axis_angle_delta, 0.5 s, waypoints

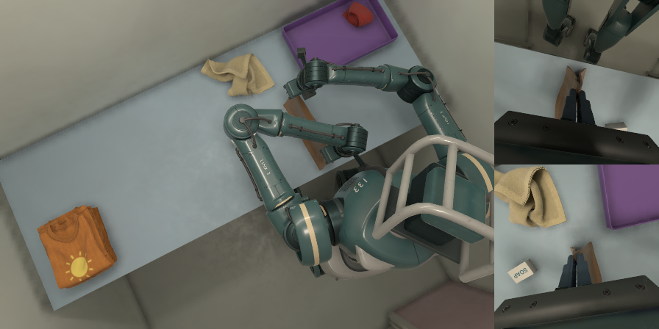R 469 90 930, 15 8 -99, 21 -98 -5, 5. L 238 37 931, 0 5 -100, -20 98 5, 5. Base. Camera 129 351 2061, 13 -4 -99, -25 -97 0

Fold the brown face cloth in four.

right position: 0.5 -2.1 0.4; rotation: 0.98 0.18 0.01 5.9; gripper: 0.4
left position: 0.5 -2.0 0.3; rotation: 0.98 0.19 0.01 5.8; gripper: 0.4
